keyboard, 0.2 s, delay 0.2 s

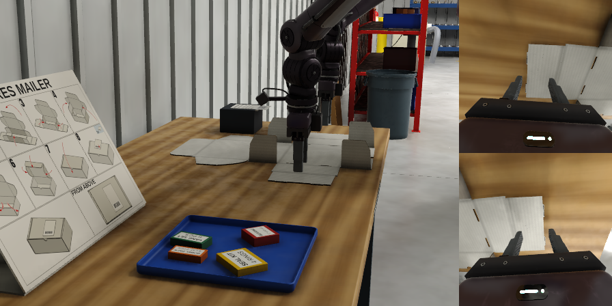R 294 354 1897, -2 100 -8, 25 9 97, 55. L 161 353 1388, 2 100 8, 25 -9 96, 55. Base. Camera 400, 0 23 97, 100 0 0

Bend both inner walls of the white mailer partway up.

R> f10 s1 L> d1 f10 k1 q1
